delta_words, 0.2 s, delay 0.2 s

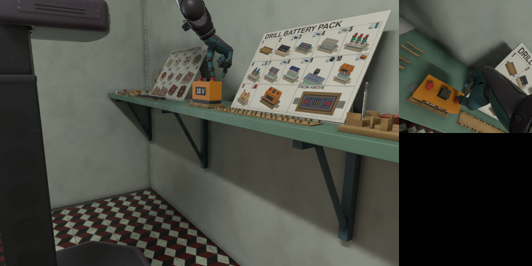R 69 -15 1033, -1 100 0, 87 1 50, 14, tips 15 26 124, 15 67 125, 7 43 74, -10 40 66, -22 39 59. Base. Camera 907, 0 19 98, 100 0 0

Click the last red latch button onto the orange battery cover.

R right 1 tipaway 0 open 1t500500500i500500500m500500500r500500500l500500500 B500500500
